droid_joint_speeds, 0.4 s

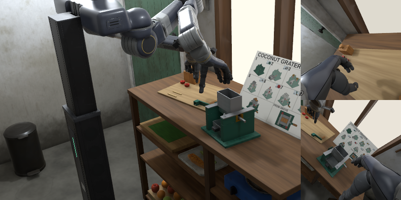R joints -12 106 92 134 -74 -103 -132, 303 -332 308, -1 0 -100, 98 21 0, 96, tips 15 -12 123, 21 106 124, 4 106 125, -13 107 122, -28 104 102. L joints 19 62 -89 73 30 -99 114, 552 144 124, -1 -1 -100, -51 -86 1, 38, tips 15 -20 125, 24 -73 126, 7 -73 125, -10 -40 66, -21 -39 60. Torso joints 699. Base. Camera -471 -1397 870, 40 82 -42, 87 -47 -10

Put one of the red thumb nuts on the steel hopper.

[0.00, 0.00, -0.01, 0.00, -0.01, 0.00, 0.00, 0.00, 0.000, 0.000, 0.000, 0.000, 0.000, 0.000, 0.000, 0.000, 0.000, 0.000, 0.000, 0.000, 0.000, 0.000, 0.000, 0.23, -0.06, 0.05, -0.49, -0.01, 0.19, 0.06, 0.61, 0.000, 0.000, 0.000, 0.000, 0.000, 0.000, 0.000, 0.000, 0.000, 0.000, 0.000, 0.000, 0.000, 0.000, 0.000, -0.002, 0.000, 0.000, 0.000]
